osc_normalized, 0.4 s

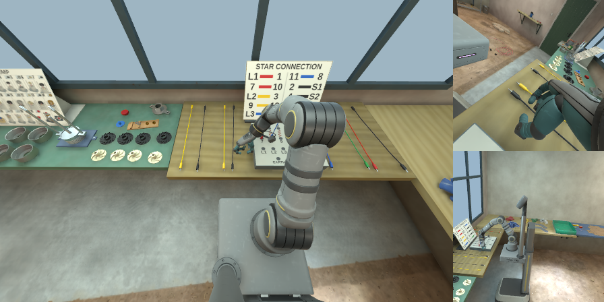R 382 76 60, -27 -6 -96, -7 100 -4, 14, tips 14 21 91, 14 58 91, 6 37 62. Base. Head 0 57. Camera 9 159 664, 54 0 -84, 0 -100 0

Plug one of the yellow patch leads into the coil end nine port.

[0.013, 0.541, -0.103, 0.032, 0.543, -0.076, 0.66, 0.000, 0.000, 0.000, 0.000, 0.000, 0.000, 0.000, 0.000, 0.000, 0.000, 0.000, 0.000, 0.000, 0.000]
